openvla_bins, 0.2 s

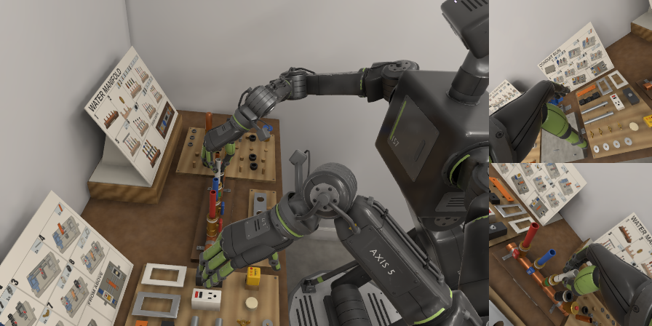R -75 10 995, -10 74 66, -96 10 -25, 7, tips 16 33 124, 24 54 125, 6 56 126, -10 43 56, -22 42 51. L -4 176 608, -7 77 64, 99 1 11, 96, tips 15 12 123, 21 -106 124, 4 -106 125, -13 -107 122, -28 -104 102. Base. Camera 1635, 8 -77 -64

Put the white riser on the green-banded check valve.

128 131 130 129 128 128 0 128 128 128 128 128 128 128 128 128 128 128 128 128 128 128 128 128 128 128 128 128 255 128 128 128 128 128 128 128 128 128 128 128 128 128 128 128 128 128 128
